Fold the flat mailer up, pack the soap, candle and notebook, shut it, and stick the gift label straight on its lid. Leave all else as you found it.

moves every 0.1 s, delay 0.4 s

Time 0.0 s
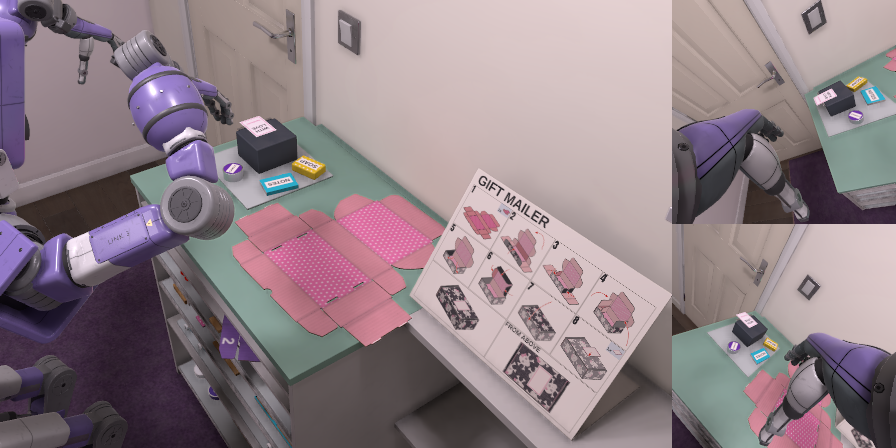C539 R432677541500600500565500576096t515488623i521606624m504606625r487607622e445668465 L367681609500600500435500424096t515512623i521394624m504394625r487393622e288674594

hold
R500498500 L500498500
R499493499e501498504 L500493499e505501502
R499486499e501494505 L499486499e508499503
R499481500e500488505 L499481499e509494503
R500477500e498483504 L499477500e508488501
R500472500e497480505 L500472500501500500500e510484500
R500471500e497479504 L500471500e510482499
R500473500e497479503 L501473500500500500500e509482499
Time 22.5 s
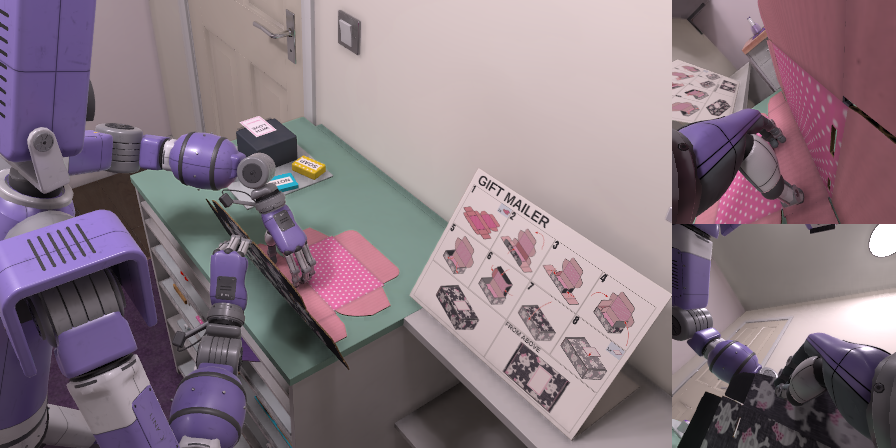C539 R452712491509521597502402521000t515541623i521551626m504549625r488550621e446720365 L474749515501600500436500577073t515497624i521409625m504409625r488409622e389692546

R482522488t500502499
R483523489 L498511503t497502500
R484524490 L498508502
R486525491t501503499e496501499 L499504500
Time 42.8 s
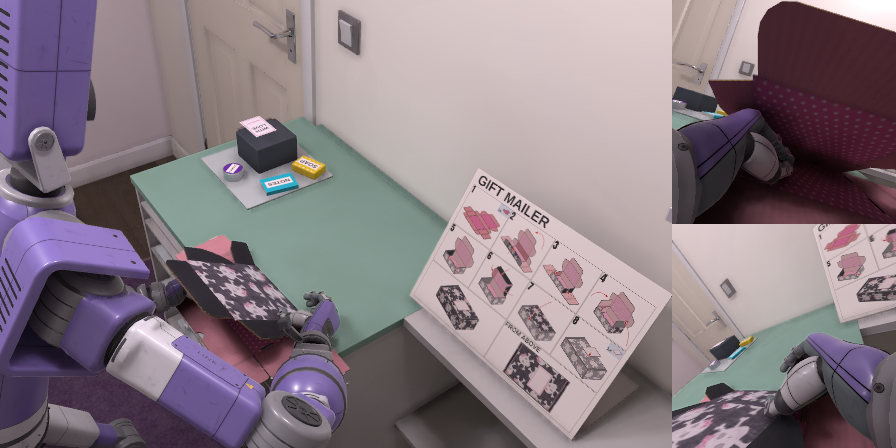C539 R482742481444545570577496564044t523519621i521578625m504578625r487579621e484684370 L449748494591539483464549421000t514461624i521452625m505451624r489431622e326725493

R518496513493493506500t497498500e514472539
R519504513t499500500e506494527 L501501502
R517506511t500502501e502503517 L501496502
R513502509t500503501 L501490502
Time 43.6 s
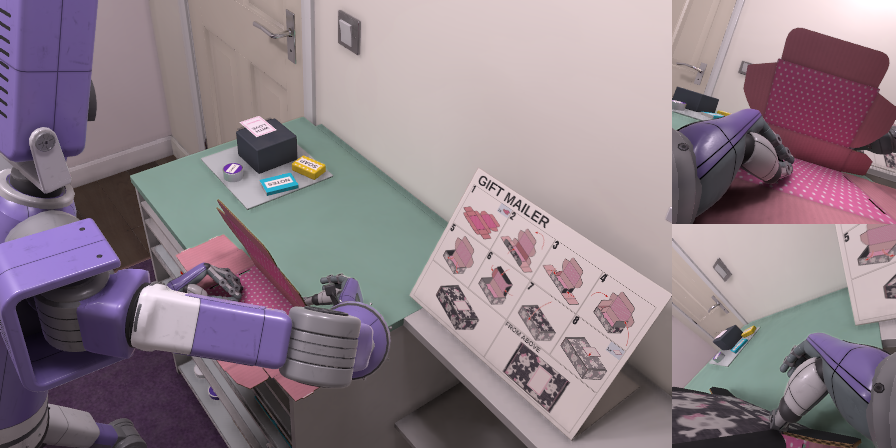C539 R492739491429544555565513575055t511509622i521578625m504578625r487579621e495667394 L450747495590539484464549421000t514461624i521452625m505451625r488431622e326725493

R513501494500500501500t502502501e499505496
R507500497t501501500 Lr500501500
R502501499
hold
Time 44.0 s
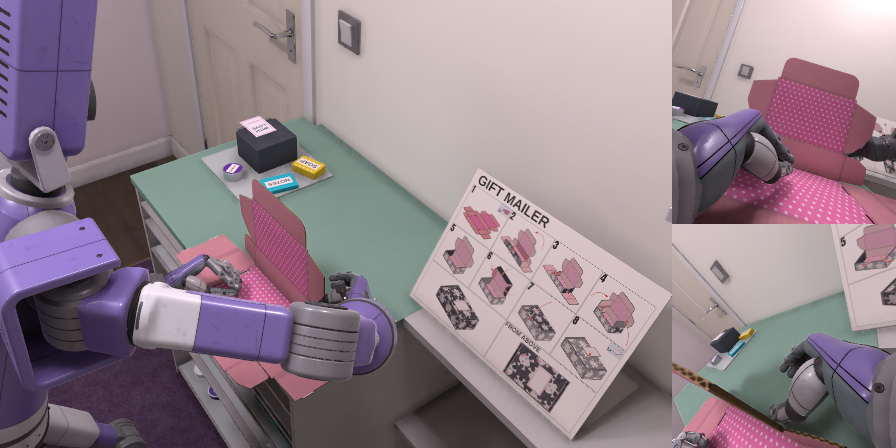C539 R497739490429544555565512575049t514514624i521578625m504578625r487579621e495668395 L450742495590539484464549420000t514461623i521452625m505451625r488432622e325725491

hold
L500500500r500501500
hold
hold
R499500500
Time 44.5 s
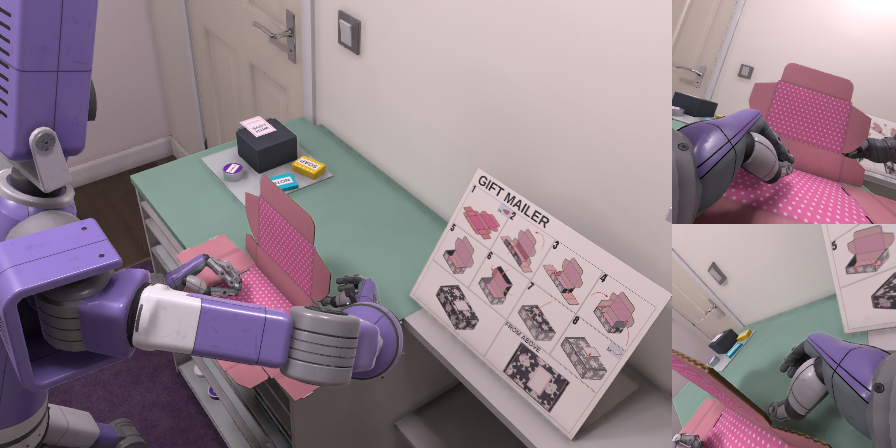C539 R499739490429544555565513575048t515516624i521578625m504578625r487579621e495668394 L450742495591539484464549420000t514461623i521452625m505451625r488434622e325725491

R499500499
R499500499
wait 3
R515500483t500505500i500495500m500495500r500495500e498501490 L501498502503507502500t500501500i501494501m499496501r499498500
R528500466501501499500e496504478 L501496503506514505500t500516502i502480504m499481503r499488501
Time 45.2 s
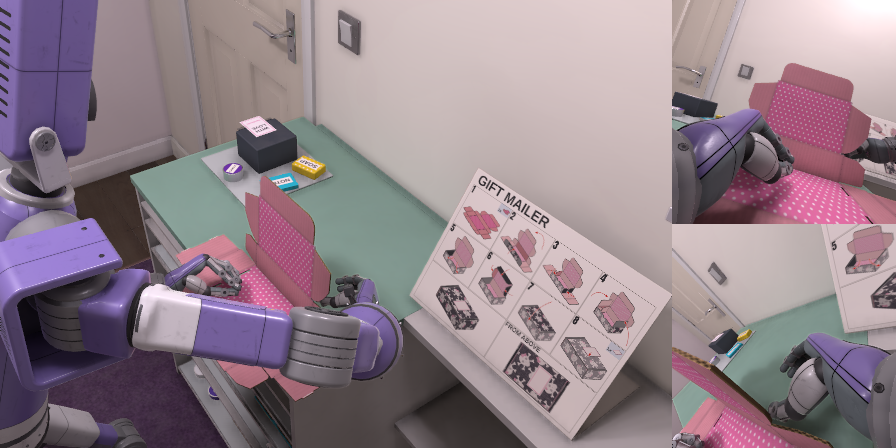C539 R499739489429544555565513575048t515516624i521578625m504578625r487579621e495668394 L450742495591539484464549420000t514461623i521452625m505451625r488434622e325725491

R528500461503504496500i500495500m500495500e493508467 L502494504509518506500t500533502i501461503m499464502r500478500
R516500470505508494500t500504500i500495500m500495500r500495500e490511463 L502495503509518506500t500536500i501459500m500463499r500481500
R507499477507511491500t500504500i500495500m500495500r500495500 L502493504509518505500i499470498r501486499
R503499481509513489500i500495500m500495500 L502494503508518506500t501511498i499486496r500492499
R501499482509514488500t500504500i500495500m500495500r500496500 L503495503508518506500i499495498
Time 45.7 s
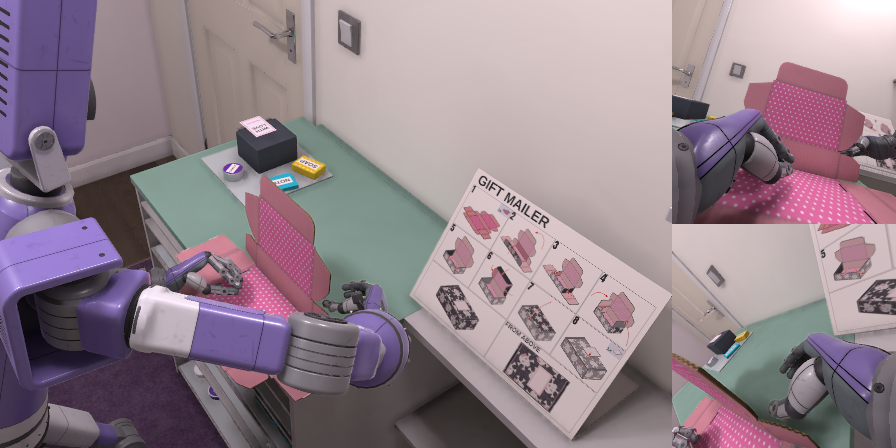C539 R506739481430544556566512574040t515519624i521574625m504574625r487575621e494670387 L450742495586544475453551428011t514468625i522444627m504440627r487428622e324722500

R501499481509514488500t500504500i500495500m500495500r500496500 L503495503508518506500i499499499m500499500
R500499482509514488500t500504500i500495500m500495500r500496500 L503494503508518506500
R499500482510513488500t500504500i500495500m500495500r500496500 L502494503508518506500
R490501478511511487500t500504500i500495500m500495500r500496500 L503495503509518506500
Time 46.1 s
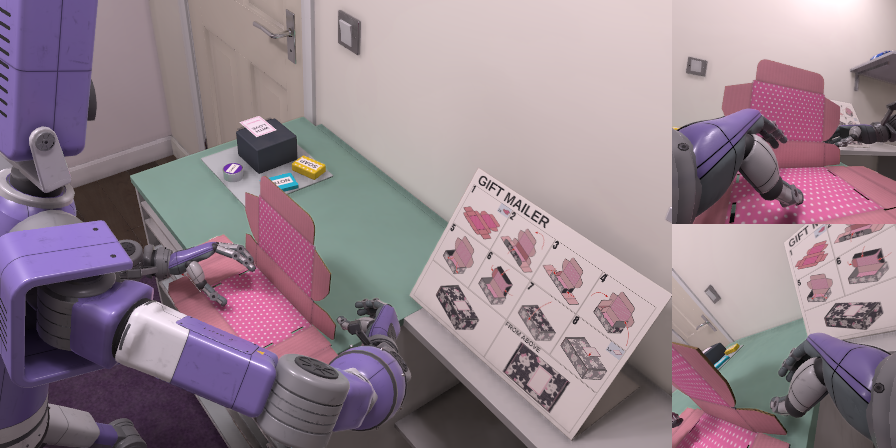C539 R509739472446546570577494563030t515523624i521569625m504568625r487570621e487676370 L450739496574555461433554449075t514499624i522408626m504409625r488409621e328714522

R480501473511508485500t500505500i500495500m500495500r500496500 L503496502509517506500
R470502469510505484500t500505500i500495500m500495500r500496500 L503497503509516506500
R464502468510503483500t500505500i500495500m500495500r500496500e485500483 L503499503510516506500
R460504469510502483500t500505500i500495500m500494500r500496500e487501487 L503501503511516507500
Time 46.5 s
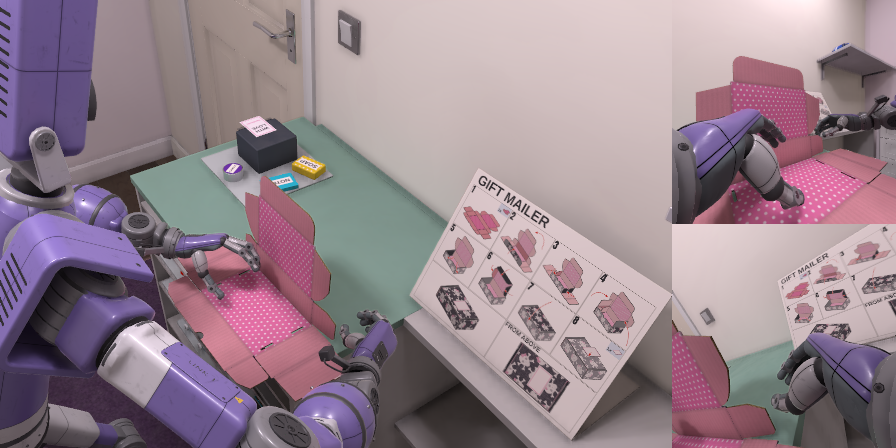C539 R510738465468543584585474546020t515528624i521563625m504562626r487565621e477685359 L451738496558565451419553475076t515499624i521408626m504409625r488408621e338700541

R460504471510502483500t500505500i500494500m500494500r500496500e488505491 L503502502511515507500
R458505476511502483500t500505500i500494500r500496500e488511495 L503502501511515507500
R456505479511502483500t500505500r500495500 L504502501511516507500
R456506482511502483500t500505500r500495500 L504502502511517507500
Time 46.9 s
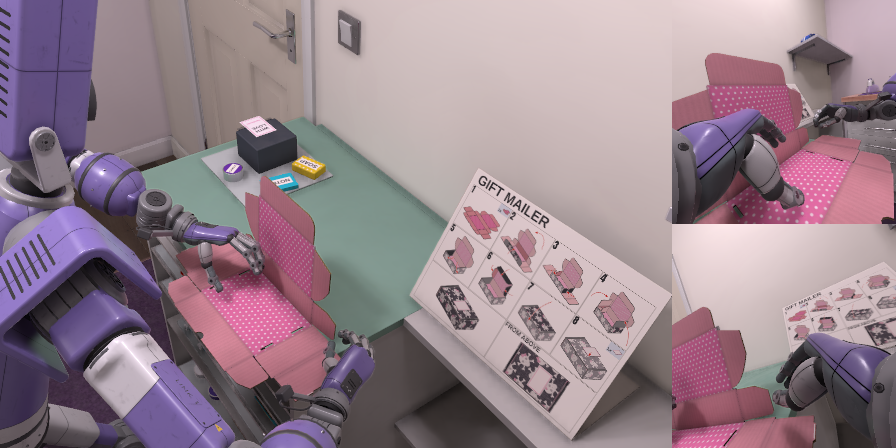C539 R498739453484536592579449534008t515533624i521557626m504556626r487560621e470685351 L451737497540576449412547501076t515499624i521408626m504409625r487408621e350685553

R457506483510501483500r500495500 L503503502511516507500
R456506488510501483500t500508498i500495498m500497499 L503502501512516507500
R456507493511501483500t501514494i499491496m500496497 L504502501512516507500
R457508504511502483500t501511496i499493497m500497498 L504504502512515505500
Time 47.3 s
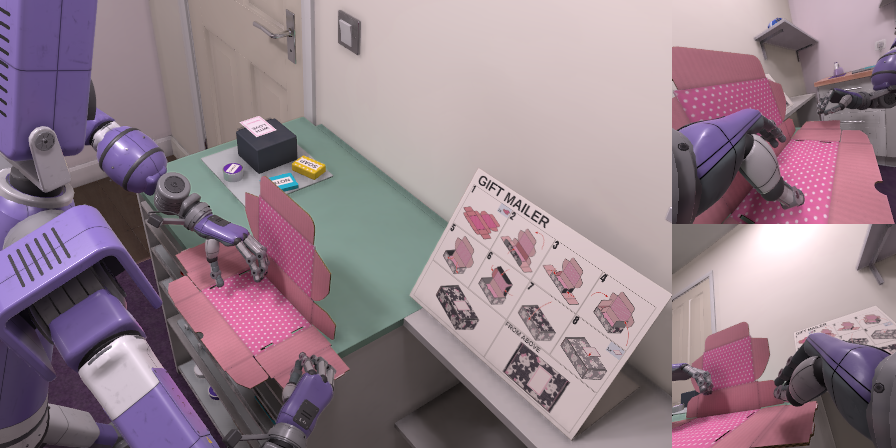C539 R482740443495525597565428522000t515539625i521551626m504551626r487555621e465690349 L452739498522587455411536527076t515499624i521408626m504409625r487408621e366669558

R456509514511502483500t501504499i499497499m500499500e485535519 L504505502513515504500
R456509520510502482500t501502499i500497499 L505506502514515502500
R457510520510502482500 L507507503514515501500
R459512520507501484500m500500499 L506509503514515500500
